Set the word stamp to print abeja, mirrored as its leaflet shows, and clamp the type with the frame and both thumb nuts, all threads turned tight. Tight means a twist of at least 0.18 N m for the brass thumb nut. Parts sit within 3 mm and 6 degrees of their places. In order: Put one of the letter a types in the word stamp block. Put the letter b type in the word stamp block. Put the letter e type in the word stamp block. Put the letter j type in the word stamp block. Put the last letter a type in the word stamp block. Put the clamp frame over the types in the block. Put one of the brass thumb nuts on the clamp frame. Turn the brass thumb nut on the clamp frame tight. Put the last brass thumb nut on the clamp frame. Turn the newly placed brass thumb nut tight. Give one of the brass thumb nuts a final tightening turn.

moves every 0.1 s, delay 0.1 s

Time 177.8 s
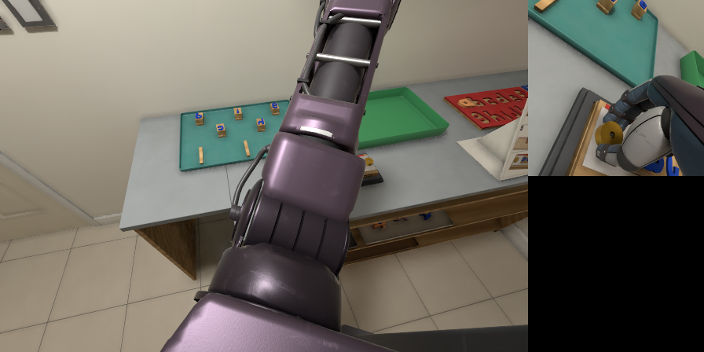C553 R529637357500600491499509600020t512523605i521555606m504556605r491536547l482535542e531525339 E426553

R499499500500499500500t501516495i498491497m501494497
R499499500500496500500t500507498i499496499m500497499
R499499499501491500500t500499500i500501500m500501500
R499499499501483500500t500497500i500503500m499503500
R499499500501466500500t500496500i500505500m500505500
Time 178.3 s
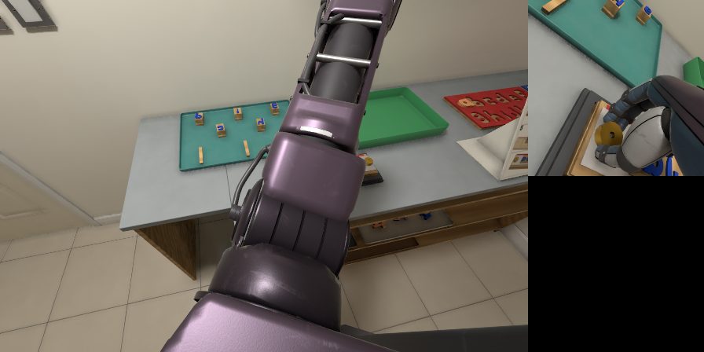C553 R529637357501600492491508599023t513521605i521556606m504557605r491536547l482535542e531525339 E426553

R499498500501451501500t500496500i500506500m500505500r500500502l500499503
R500499499501444500500i499504500m501502500r500499503e509505498
R501500499501443500500i499501500r500498506l501498505e496508505
R499500499500441500500t500501500r500500504l500500503
R498500498499439500500t500501500r500500503l500500503
